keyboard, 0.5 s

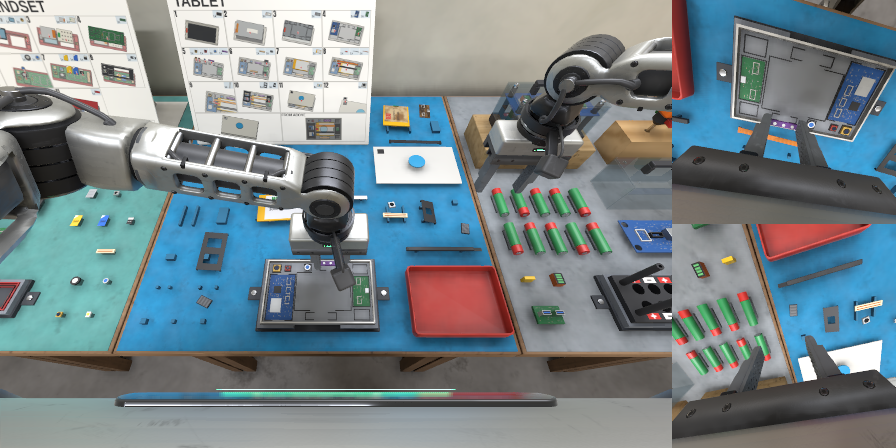R 290 407 336, 0 100 0, -100 0 4, 58. L -9 474 218, 0 100 0, -100 0 1, 35. Base. Head 0 58. Camera 519, 0 85 53, 100 0 0

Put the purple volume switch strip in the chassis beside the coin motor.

L> f13 q1 x5
